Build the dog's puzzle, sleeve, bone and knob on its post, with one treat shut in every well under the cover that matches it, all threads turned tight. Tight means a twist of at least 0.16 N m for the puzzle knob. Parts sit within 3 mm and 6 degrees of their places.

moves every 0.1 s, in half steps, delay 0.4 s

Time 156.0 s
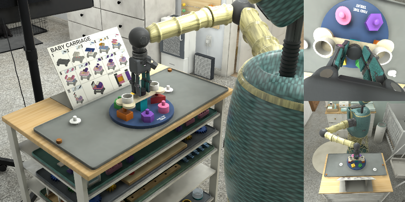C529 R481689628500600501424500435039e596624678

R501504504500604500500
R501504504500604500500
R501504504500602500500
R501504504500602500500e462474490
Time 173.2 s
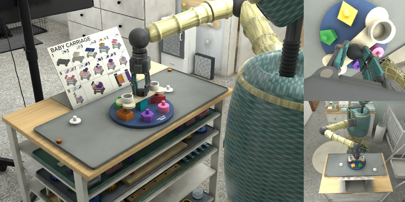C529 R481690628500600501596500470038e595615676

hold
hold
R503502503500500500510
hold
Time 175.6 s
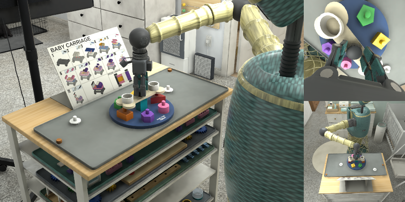C529 R481690629500600501505499600049e596620678

R501502501500396500500
R500502500500396500500
R500502500500398500500
R501502501500398500500
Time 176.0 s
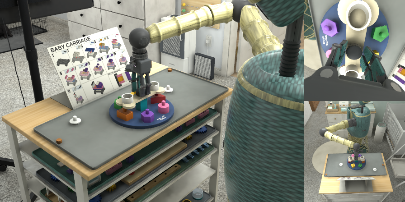C529 R481690629500600501434499575049e596621678

R501502501500396500500e465492496
R501502501500396500500
R500502503500396500500
R500502500500398500500
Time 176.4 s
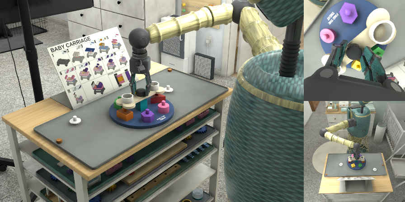C529 R481690628500600501400500507049e595623678

R501502501500398500500
R501502501500396500500e465492496
R501502501500396500500
R501502501500398500500
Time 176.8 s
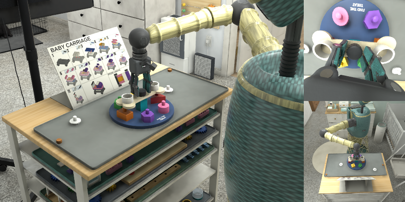C529 R481690629500600501424500435049e595625679

R501502501500426500500
hold
R501502501499494501500
R501502501499500501460
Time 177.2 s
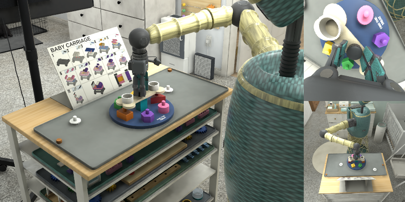C529 R481690628500600501490501400049e595626679

R501502501500500500460
R501502501500500500460
R501502501500500500490
R501502501500502500490
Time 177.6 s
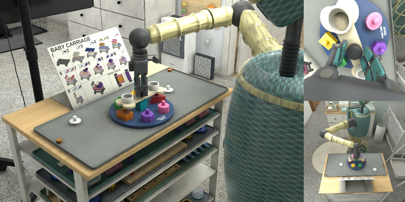C529 R481690628499600500514501401049e596627679

R501502501500532500490
R501502501500574500500
R500502503500598500500e462478493
R500502503500604500500
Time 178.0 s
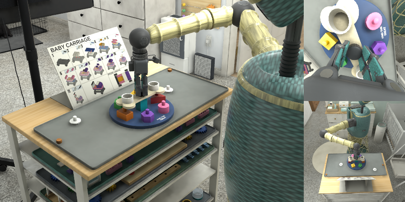C529 R481690628499600501514501401038e596627679

R500502503500604500500
R500502503500604500500
R500502503499604501500e463476491
R500502503499606501500
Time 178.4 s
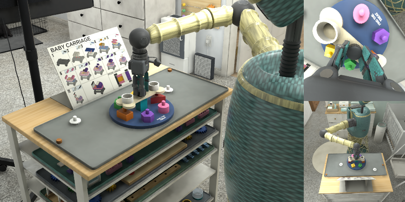C529 R481690628500600501460501408038e596626679

R500502503499606501500
R500502503499604501500e463476491
R501502504499604501500
R501502504499604501500
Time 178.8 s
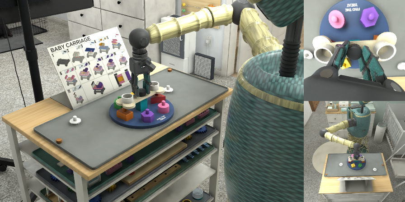C529 R481690628500600501407500463038e596624678

R501502504499606501500
R501502504500606500500e463476491
R501502504500606500500
R501502504500604500500
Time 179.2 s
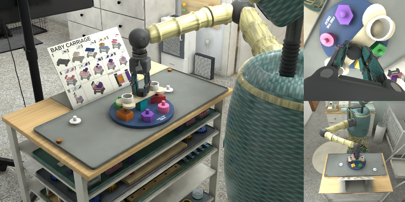C529 R481690628500600501408500540038e595623678

R501502504500604500500
R501502504500604500500
R503502503500604500500e465474490
R503502503500606500500
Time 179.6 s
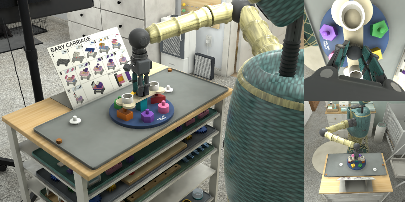C529 R481690628500600501463499593038e595622678

R503502503500606500500
R503502503500604500500
R503502503500604500500e465472490
R503502503500604500500
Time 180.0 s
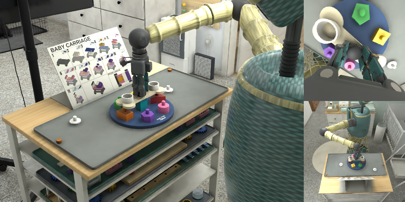C529 R481690628500600501540499592038e595619677

R503502503500574500500
R503502503500532500500
hold
hold
